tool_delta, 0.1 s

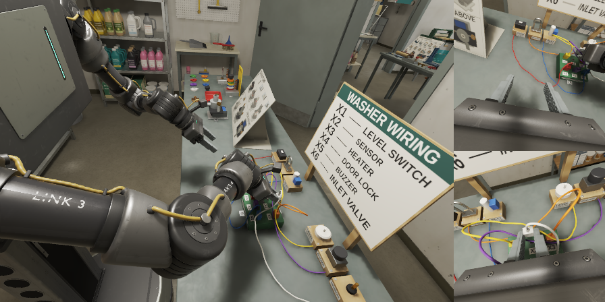R 208 549 463, 70 71 10, 15 -1 -99, 19. L -15 471 634, 70 70 10, 13 1 -99, 63. Base. Camera 638, 5 62 78, 100 -8 0

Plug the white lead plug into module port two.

R497499502500500500481 L500500500 B500500500
